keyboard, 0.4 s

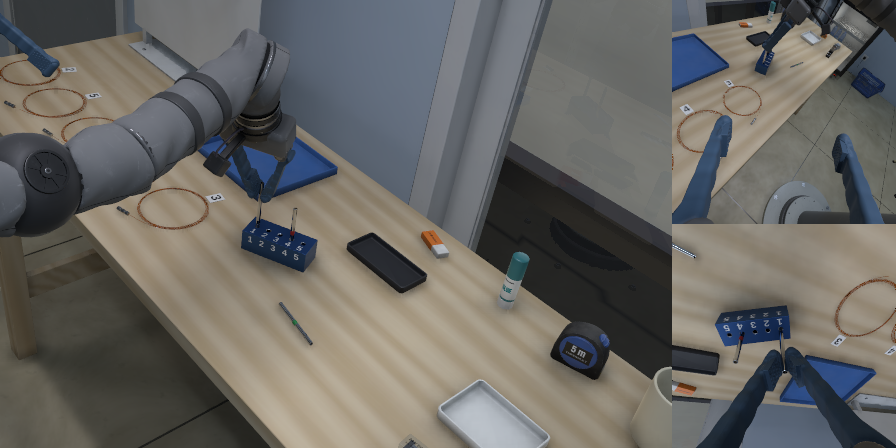R -27 661 965, 8 94 33, -94 -4 33, 4. L -391 550 1027, 74 57 -36, -30 -21 -93, 124. Camera 770, 8 59 80, 99 -13 0

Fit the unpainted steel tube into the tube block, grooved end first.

R> f4 x4
